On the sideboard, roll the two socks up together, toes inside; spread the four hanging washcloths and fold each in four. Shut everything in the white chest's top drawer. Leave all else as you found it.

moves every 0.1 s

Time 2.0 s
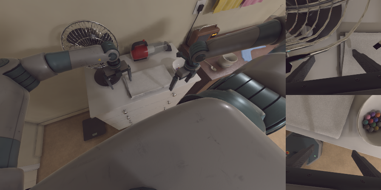C562 R559636342500600500587500549128e634532329 L459639347500600500587500549128e388560301 E470563

R500499499 L500499499
E490493
E466477
E433455
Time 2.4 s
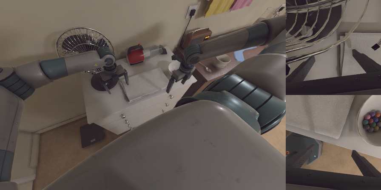C559 R550637345500600500583500556128e627533338 L451640342500600500583500556128e384561291 E466560

E402433
E380418
E374414
L500499498 E384421
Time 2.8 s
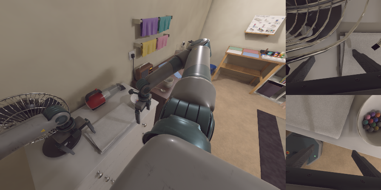C540 R491643351500600500546500589128e561539382 L405646302500600500546500589128e370567225 E437540

E409438
E444462
hold
hold
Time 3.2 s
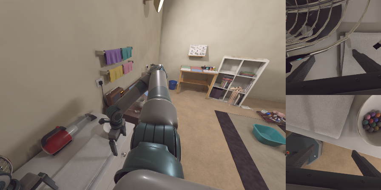C530 R461647344500600500523500597128e521543391 L390650274500600500523500597128e375571191 E422530

hold
hold
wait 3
B496495498
B490487496
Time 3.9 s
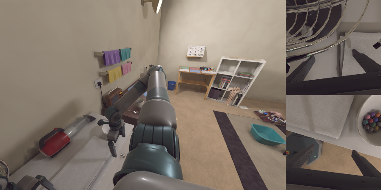C530 R460647344501600500522500598128e521543392 L390650274500600500522500598128e376571191 E422530

B483479493
B477471489
B471463487
B466458485
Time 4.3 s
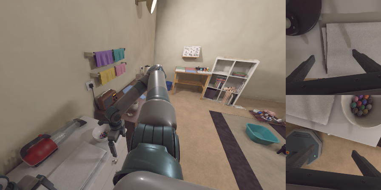C530 R461647344500600500522500598128e521542392 L390650274500600500522500598128e376571191 E422530

B463454483
B461451482
B459449482
B459450482
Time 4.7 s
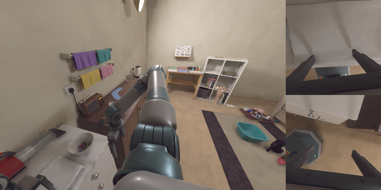C530 R460647344500600500522500598128e521542391 L390650274500600500522500598128e376571191 E422530

B461452483
B464455484
B468459485
B473466487
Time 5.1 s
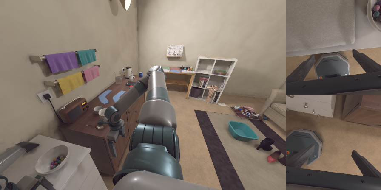C530 R460647344500600500522500598128e520543390 L389650273500600500522500598128e375571190 E422530

B479473491
B485481494
B492490496
hold
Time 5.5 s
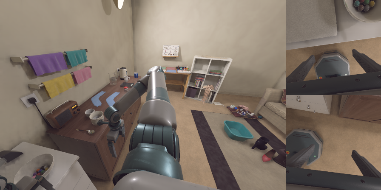C530 R459647343500600499522501598128e519544390 L388650273500600500522500598128e374571189 E422530

B500497500
R500499498 B501492500
B500487500
B500483500
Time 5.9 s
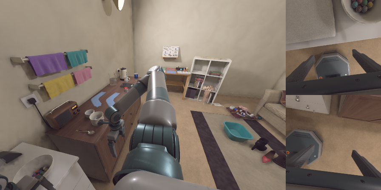C529 R460647344500600500522500598128e521543392 L390650274500600500522500598128e376571192 E422530

B500478500
B500474500
B500471500
B500467500
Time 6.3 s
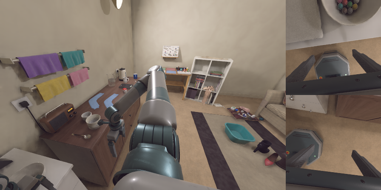C530 R460647344500600500522500598128e520543391 L389650274500600500522500598128e375571191 E422530

B500463500
B500460500
B500457499
B500453499
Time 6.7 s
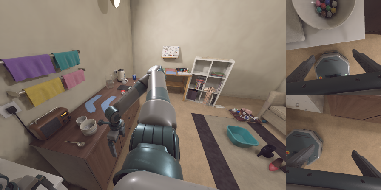C530 R460647344500600500522500598128e520543391 L389650274500600500522500598128e376571191 E422530

B500450500
B500447500
B500444499
B500442499
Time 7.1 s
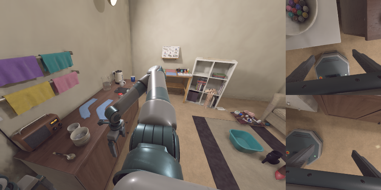C530 R460647344500600500522500598128e520543391 L389650274500600500522500598128e376571191 E422530

B500440499
B500439499
B500437500
B500435500
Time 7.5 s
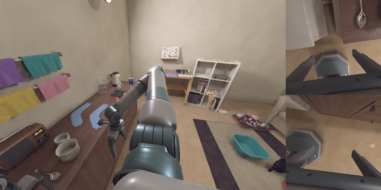C530 R460647344500600500522500598128e520543391 L389650274500600500522500598128e375571191 E422530

B500434499
B500434499
B500434499
B500433499
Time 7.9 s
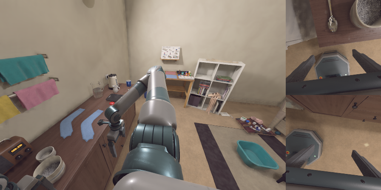C530 R460647344500600500522500598128e520543391 L389650274500600500522500598128e375571190 E422530

B500433499
B500434500
B500435500
B500435499
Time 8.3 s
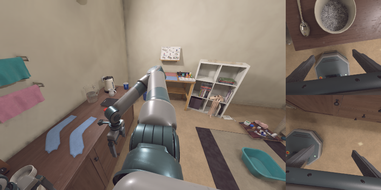C530 R460647344500600500522500598128e520543391 L389650274500600500522500598128e375571190 E422530

B500436499
B500438499
B500440499
B500442500
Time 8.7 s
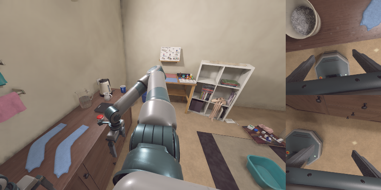C530 R460647344500600500522500598128e520543391 L389650274500600500522500598128e375571190 E422530

B500444500
B500447499
B500450499
B500453500
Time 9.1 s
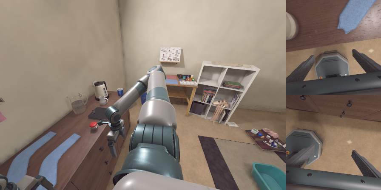C530 R460647344500600500522500598128e520543391 L389650273500600500522500598128e375571190 E422530

B500456500
B500459499
B500462499
B500466500
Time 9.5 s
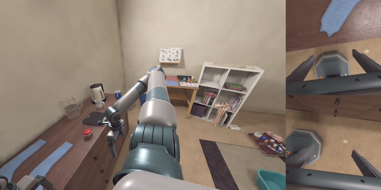C530 R460647344500600500522500598128e520543391 L389650273500600500522500598128e375571190 E422530

B500470500
B500474500
B500478500
B500483500
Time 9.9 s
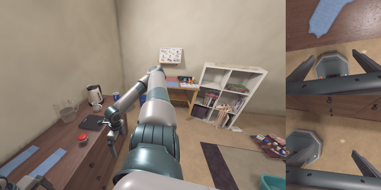C530 R460647344500600500522500598128e520543391 L389650273500600500522500598128e375571190 E422530

B500487500
B500491500
B500495500
hold
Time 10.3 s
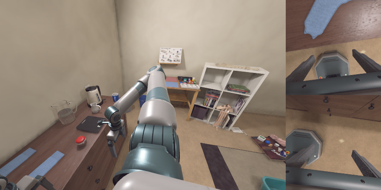C530 R460647344500600500522500598128e520543391 L389650273500600500522500598128e375571190 E422530

hold
hold
hold
hold
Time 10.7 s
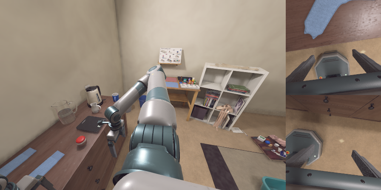C530 R460647344500600500522500598128e520543391 L389650274500600500522500598128e375571191 E422530

E507501
E526502
E555504
E587505
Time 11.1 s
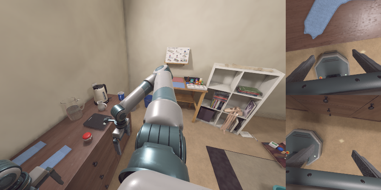C530 R467647346500600500528500596128e530543389 L392650280500600500528500596128e373571198 E425530

E615507
E637509
E649510
E652510
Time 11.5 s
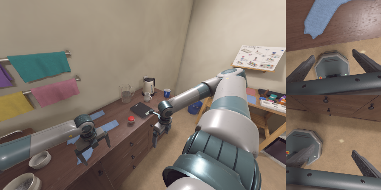C532 R538646342500600500577500564128e615542344 L439649329500600500576500564128e378570271 E459532

E645509
E628508
E602506
E569504
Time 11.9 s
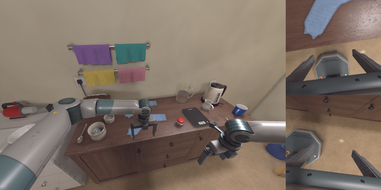C534 R595645301500600500599500511128e659541259 L505648344500600500599500512128e422569330 E493535

hold
hold
hold
hold
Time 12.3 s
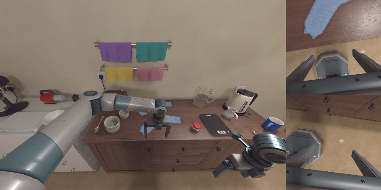C535 R603645288500600500600500499128e662541238 L520648342500600500600500499128e436569338 E500535

hold
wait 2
R499497508 L493496503
R499494518 L487493508
R499491529e501571496 L480490513
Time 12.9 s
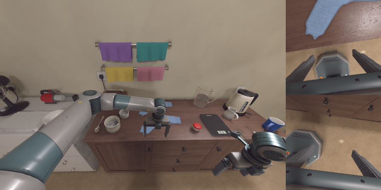C535 R603645291500600500600500499128e663546238 L518647344500600500600500499128e434568339 E500535

R499489535 L476488515
R498488540 L473486518
R497488542 L471486519
R497487545 L470486520
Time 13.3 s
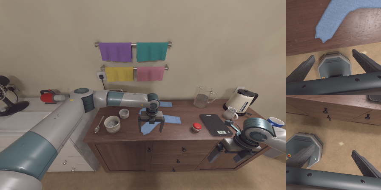C535 R603641304499600500600501498128e660576241 L509643350500600500600500499128e425565339 E500535

R497487546e483539542 L469486520500499500500
R497486545501499499500e486518543 L470485520
R498486545e488504543 L470485519
R498486544e489499541 L470485519
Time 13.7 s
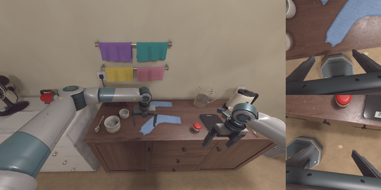C535 R603636321499600499600501499128e655586256 L499638358500600500600500499128e417561337 E500535

R499486545e489494541 L470485519
R498486545e488491541 L470485520
R498486545e488488539 L470485519
R498486545e486488539 L470485519
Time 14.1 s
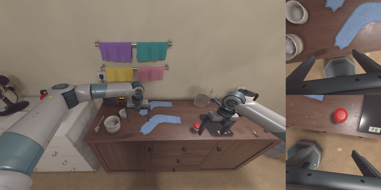C535 R603632338500600499600500499128e651582270 L489633365500600500600500499128e409558336 E500535

R499486544e485489537 L470485519
R498486544e484489536 L470485520
R498486544501499500500e481491537 L470485519
R498487545e481488536 L470485519
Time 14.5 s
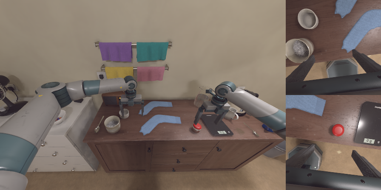C535 R603627354499600499600501500128e646578283 L478628373500600500600500499128e402555334 E500535

R498487544e480486536 L471486519
R498488538 L475487517501499500500
R499490528 L480490512
R499494516 L488494506
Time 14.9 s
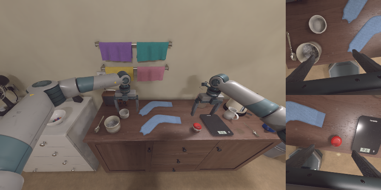C535 R603623368499600499600501500128e640574293 L469623379500600500600500500128e398552332 E500535

L494497502
R499498501
hold
hold
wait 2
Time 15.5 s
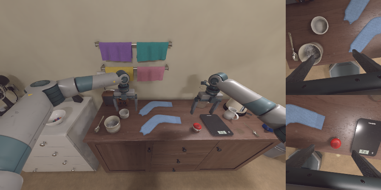C535 R603623370499600500600501500128e639574295 L468623380500600500600500500128e397552332 E500535

R498498498 L498499498
hold
R498498498
L499499498
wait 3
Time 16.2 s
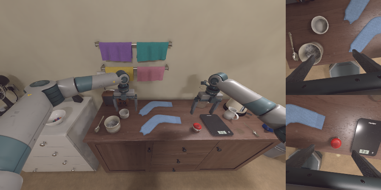C535 R603623370499600500600501500128e639574295 L468623380500600500600500500128e397552332 E500535

B503496500
R499498499 B511488501
B521478502
B529469502
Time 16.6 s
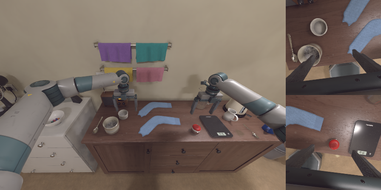C534 R603622371500600501600500500128e641574297 L468622381501600501600499500128e399552334 E500535

B536462502
R503501500500500500500 B540457502
B540457502
L499497497500500500500 B537459502
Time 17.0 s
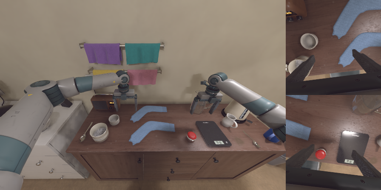C535 R603623370500600500600500500128e638574294 L468623380500600500600500500128e396552331 E500535

B533464502
B527472502
B518481501
B508491500
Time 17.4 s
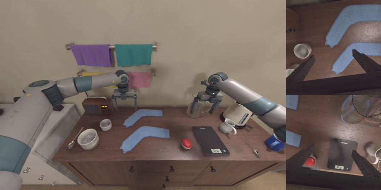C535 R602623369500600500600500500128e638574294 L467623379500600500600500500128e395552330 E500535

hold
hold
hold
hold
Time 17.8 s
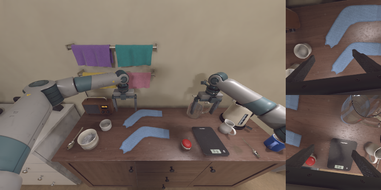C535 R603622370500600500600500500128e640574296 L468622380500600500600500500128e397552332 E500535

hold
hold
hold
hold
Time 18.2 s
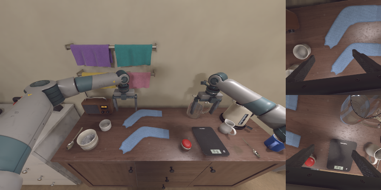C535 R603623370500600500600500500128e639574295 L468623379500600500600500500128e397552331 E500535

R491501503501500500460 L499502499500497500460
R483506509501500500460 L500506501500494500460
R473511516501501500460 L499511502500490500460
R466513520502501500472 L498514503500487500472
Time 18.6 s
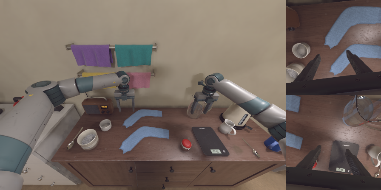C535 R598625373500600501600500500076e636576298 L468625380500600500600500507076e397553332 E500535

R461514521503501500500 L498515503500486500500
R460514521503501500500 L499515503501486500500
R460514522503501500500 L499514502501485500500
R461514522503501500500 L499515502500485500500
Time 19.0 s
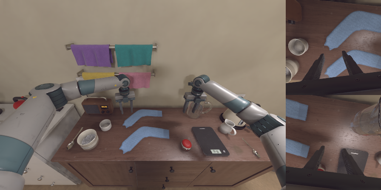C535 R584630381500600504600500498060e627580306 L468630381500600500597500525060e398556332 E500535

R460514522503501500500 L499515503500485499500
R460514522503501500500 L499515503500486499500
R460515522503501500500 L499515503501486500500
R461514522503501500500 L499515503500485500500
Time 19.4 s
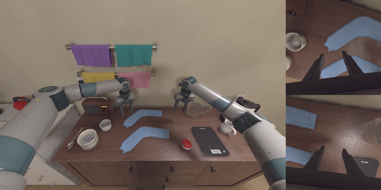C535 R570636390500600506600500497060e615583314 L468636383500600500591500542060e399560332 E500535

R461514523503501500500 L499515503500485500500
R461514522503501500500e464504519 L499515502500485500500
R461515522504501500500e464503518 L499515502501485500500
R461515522504501500500 L498515503501485500500
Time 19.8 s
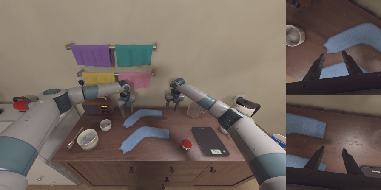C535 R557642399500600509600501496060e603585321 L468642384500600500581500559060e401563332 E500535

R461515522504502500500 L499515503501484500500
R462516522 L499517502500484500500
R465519521503501500500 L499521502500487500500
R469524520 L499525502500492500500
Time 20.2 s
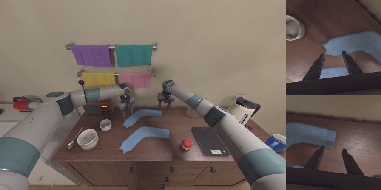C535 R543648407500599512600501494060e589586327 L467649385500600500568500573060e402567332 E500535

R475531517 L500531501500496500500
R481535514 L500535499
R488532510 L501532499
R492524507 L500524499501500500500
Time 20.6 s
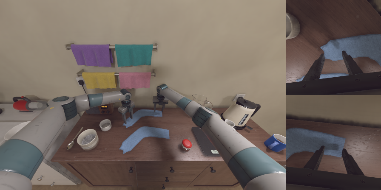C535 R535660413500599513600501494060e576590329 L467661386500600499565501576060e404574332 E500535

R496513503 L500512499
L500505498
hold
hold
